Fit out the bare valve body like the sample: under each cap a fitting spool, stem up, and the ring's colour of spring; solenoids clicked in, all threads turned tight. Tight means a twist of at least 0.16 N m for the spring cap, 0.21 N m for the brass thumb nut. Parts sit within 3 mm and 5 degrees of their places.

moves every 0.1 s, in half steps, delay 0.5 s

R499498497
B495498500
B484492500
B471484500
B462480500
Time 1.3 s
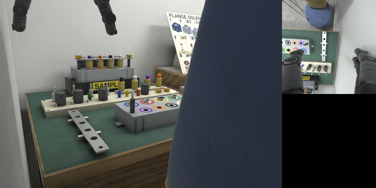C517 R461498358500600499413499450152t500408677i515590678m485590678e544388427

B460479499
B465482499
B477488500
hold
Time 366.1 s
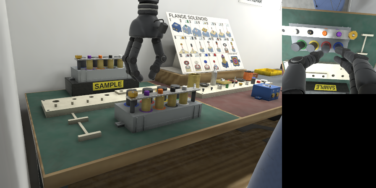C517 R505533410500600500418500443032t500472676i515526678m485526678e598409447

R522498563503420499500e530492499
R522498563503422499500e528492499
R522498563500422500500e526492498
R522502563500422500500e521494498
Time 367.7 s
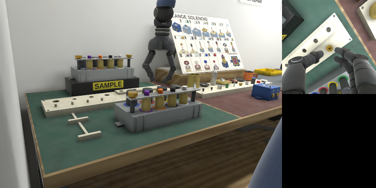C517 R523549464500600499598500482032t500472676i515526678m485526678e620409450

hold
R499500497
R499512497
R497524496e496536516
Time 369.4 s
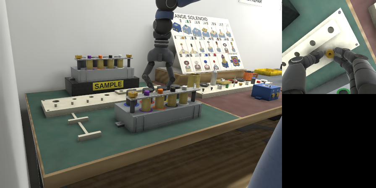C517 R523559464500600500599500486028t500474676i515525678m485525678e622426459

R499492497t500502500i500499500m500499500
R499476497500496500500t500506498i500496499m500497499
R502454496500490500500t500511496i500492497m500494497
R505424489501466498500t500511496i500491497m500493497
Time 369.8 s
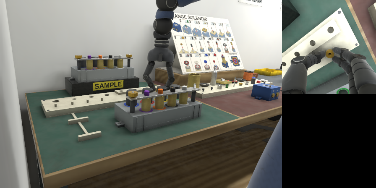C517 R523559464500600500599500486020t500478676i515521678m485520678e622426459

R509402478501438498500t500508497i500493498m500493498
R512418468501438498500t500498503i500500502m500500502e516440470
R508462480500468500500t500497504i500501503m500501503e508470484
R501492494498492499500t500498503i500500502m500500502e498498499
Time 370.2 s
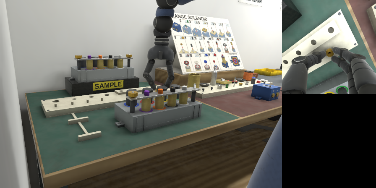C517 R523556464499600499599501488015t500481676i515519678m485518678e622425458

Rt500502501i500497501m500497501
Rt500504500i500495500m500495500
Rt500504500i500495500
R500496496t500498500i500501500m500502500
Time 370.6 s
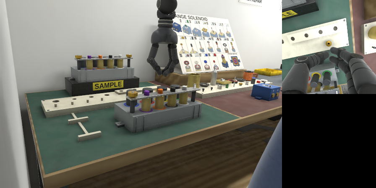C517 R525539460500600500597500526002t500488674i515513676m485513676e626413452

R495504504t500488500i500511500m500512500
R489514517t500483500i500517500m500517500
R485530519500502500500t500486500
R488546514
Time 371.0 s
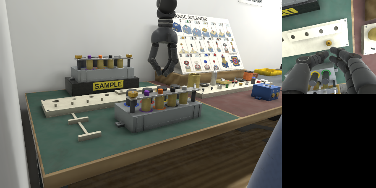C517 R525539460500600499596500527000t500489676i515511678m485510678e626412452

R495548506
R500538500
R501526498
R500516496
